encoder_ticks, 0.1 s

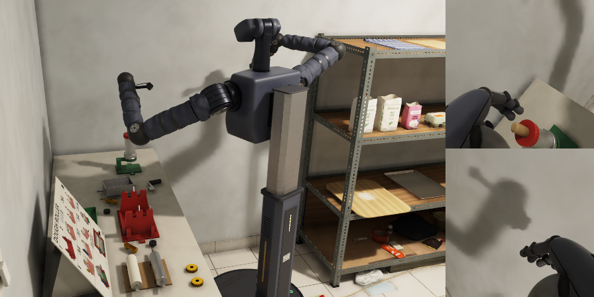R joints 17 112 -7 112 101 -57 22, 457 -438 448, 0 0 -100, 100 0 0, 96, tips 15 -12 123, 21 106 124, 4 106 125, -13 107 122, -28 104 102. L joints 49 42 -26 93 69 -86 -16, 590 260 309, 1 0 -100, -72 69 0, 77, tips 15 -1 124, 24 -92 125, 6 -92 125, -10 -40 66, -21 -39 60. Torso joints 801. Base. Camera -1157 1358 961, 67 -64 -37, -68 -73 4
2243,3321,1971,3326,3195,1396,2296,96,15,-12,123,21,106,124,4,106,125,-13,107,122,-28,104,102,2610,2529,1754,3109,2832,1074,1864,77,15,-1,124,24,-92,125,6,-92,125,-10,-40,66,-21,-39,60,801,0,0,2048

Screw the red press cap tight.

2241,3321,1972,3327,3194,1397,2297,96,15,-12,123,21,106,124,4,106,125,-13,107,122,-28,104,102,2597,2540,1762,3137,2827,1074,1894,77,15,-1,124,23,-93,126,6,-93,126,-10,-40,66,-21,-39,59,801,0,0,2048
